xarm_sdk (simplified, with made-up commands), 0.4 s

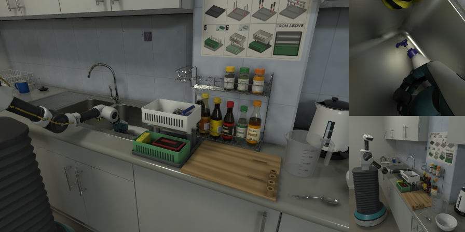R 664 -114 713, 1 -5 -100, 93 37 -1, 20, tips 14 29 124, 24 63 126, 6 63 125, -10 41 57, -22 41 52. Base. Camera -201 -1124 1376, 77 52 -38, 55 -83 -1
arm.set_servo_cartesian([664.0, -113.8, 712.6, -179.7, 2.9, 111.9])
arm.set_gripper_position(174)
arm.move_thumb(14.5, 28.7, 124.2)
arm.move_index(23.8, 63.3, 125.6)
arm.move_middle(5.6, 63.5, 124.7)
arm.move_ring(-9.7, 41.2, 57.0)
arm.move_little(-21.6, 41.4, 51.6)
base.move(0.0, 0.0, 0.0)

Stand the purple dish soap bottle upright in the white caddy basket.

arm.set_servo_cartesian([668.3, -144.7, 803.5, -183.0, -0.1, 101.4])
arm.set_gripper_position(38)
arm.move_thumb(20.4, 67.9, 106.1)
arm.move_index(20.1, 42.2, 117.5)
arm.move_middle(5.8, 46.5, 116.8)
arm.move_ring(-10.2, 43.6, 55.3)
arm.move_little(-21.5, 42.1, 51.0)
